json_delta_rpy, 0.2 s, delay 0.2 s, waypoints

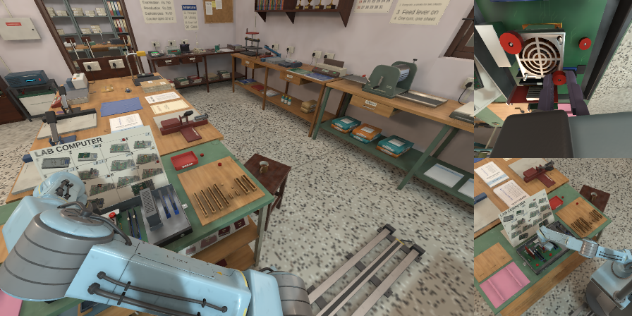R 554 363 98, 1 0 -100, -98 -18 -1, 18. Base. Camera 14 139 669, 67 -41 -62, -52 -85 0

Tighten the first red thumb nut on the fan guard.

{"arm": {"position": {"x": -0.1, "y": 0.7, "z": -0.1}, "rotation": {"roll": -0.1, "pitch": 0.0, "yaw": 0.2}, "grip": 0.37}, "base": {"forward": 0.0, "left": 0.0, "turn_left": 0.1}}
